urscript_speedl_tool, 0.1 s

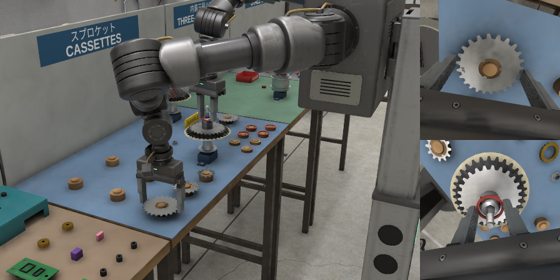R -10 494 1408, 0 100 0, -74 0 67, 40. L -127 617 1080, 0 100 0, -90 0 44, 102. Base. Camera 648, 0 38 93, 100 0 0

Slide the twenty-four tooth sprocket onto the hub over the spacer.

speedl(in_tool([0.004, 0.003, 0.006, 0.00, 0.00, 0.00]), a=5) # right
rq_move(184) # right
speedl(in_tool([-0.008, -0.001, -0.001, 0.00, 0.00, 0.00]), a=5) # left
rq_move(111) # left
set_base([0.000, 0.000, 0.00])
